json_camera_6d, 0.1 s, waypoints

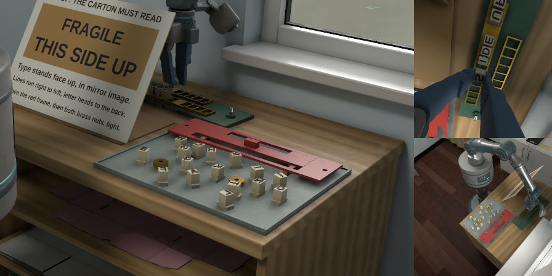R -68 -142 1687, -5 93 37, 65 -25 71, 19. Base. Camera 576, 6 -93 -37
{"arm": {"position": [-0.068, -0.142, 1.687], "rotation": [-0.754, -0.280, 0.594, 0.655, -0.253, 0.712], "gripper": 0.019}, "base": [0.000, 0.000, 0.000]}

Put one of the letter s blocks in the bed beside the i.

{"arm": {"position": [-0.073, -0.123, 1.699], "rotation": [-0.754, -0.286, 0.592, 0.655, -0.254, 0.711], "gripper": 0.015}, "base": [0.000, 0.000, 0.000]}
